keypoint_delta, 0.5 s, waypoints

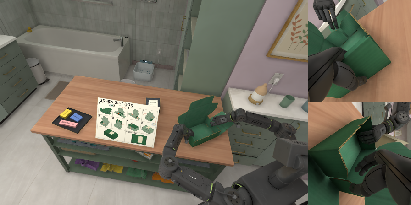R 531 985 818, -23 82 53, -91 0 -41, 27, tips 13 19 104, 20 59 105, 5 58 106, -8 34 55, -18 33 50. L 333 1052 709, 5 100 5, -87 7 -49, 5, tips 12 -32 103, 18 -48 105, 4 -50 105, -11 -52 101, -23 -52 92. Base. Camera 1074, 5 70 71, 100 -8 0

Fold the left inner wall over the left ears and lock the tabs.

R494457511526524462517524461t500500500i500500500m500500500r500500499l500500500 L499502500505500502497501498t502487495i499508497m500504498r500501500l501501500 B500500500
